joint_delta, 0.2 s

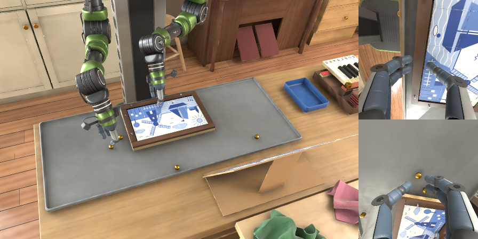R joints 13 4 97 20 -70 146, 537 -293 830, -5 -2 -100, -94 -34 5, 26, tips 0 -22 146, 12 21 146, -12 21 147. L joints -51 -3 102 -28 -76 -128, 367 -59 811, -6 1 -100, 100 -1 -6, 29, tips 0 26 145, 12 -21 146, -12 -21 146. Torso joints 657. Base. Camera 1275 -333 1704, -63 26 -73, 35 94 4

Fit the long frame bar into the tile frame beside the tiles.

R500500501500500500501t500500500i500500500m500500500 L499501516502484493500t500498500i500499500m500498500 B500500500
